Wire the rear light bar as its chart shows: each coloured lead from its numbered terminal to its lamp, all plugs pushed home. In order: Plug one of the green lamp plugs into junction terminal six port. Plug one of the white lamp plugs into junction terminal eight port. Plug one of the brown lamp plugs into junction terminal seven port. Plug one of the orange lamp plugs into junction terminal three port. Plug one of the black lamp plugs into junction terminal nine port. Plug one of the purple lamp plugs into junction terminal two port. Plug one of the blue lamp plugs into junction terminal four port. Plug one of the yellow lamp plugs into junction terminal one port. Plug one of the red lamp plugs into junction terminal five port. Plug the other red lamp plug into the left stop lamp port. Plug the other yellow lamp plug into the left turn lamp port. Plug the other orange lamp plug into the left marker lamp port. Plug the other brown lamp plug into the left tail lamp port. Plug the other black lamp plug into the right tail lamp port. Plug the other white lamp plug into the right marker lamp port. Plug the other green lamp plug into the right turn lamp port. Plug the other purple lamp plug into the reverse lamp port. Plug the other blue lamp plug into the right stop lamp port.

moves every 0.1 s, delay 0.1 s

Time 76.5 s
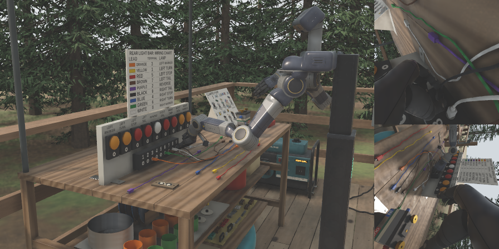C512 R616567812437571533454500411096t515488623i521606624m504606625r487607622l472604602e701571776 L491627719423560522456474414012t515472624i515434626m507456570r490459560l478460554e564593627

L510492495t500501501m500500505r500501505
L513487493r500501505
L517483490501496500500r500500502l500500502
L520480487502489499500
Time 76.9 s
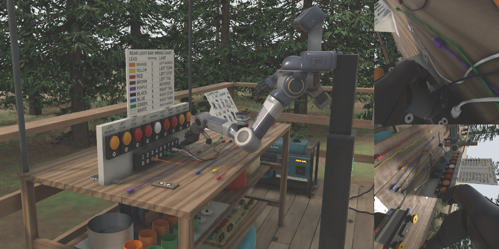C512 R616567812437571533454500411096t515488623i521606624m504606625r487607622l472604602e701571776 L497621716422560519459475412013t515473625i515434626m507456574r490460566l479461559e568596624

L513481473504483498500
L500485457505478498500
L489491448505476497500
L482496446505476497500
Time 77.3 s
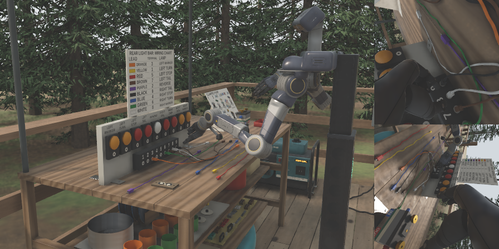C512 R616567812437571533454500411096t515488623i521606624m504606625r487607622l472604602e701571776 L497616700421562501485482403013t515473625i515434626m507456574r490460566l478461560e580602620

L478499446505476497500
L478499446506475498500
L478499446506475498500
L478499446505476497500e502500496
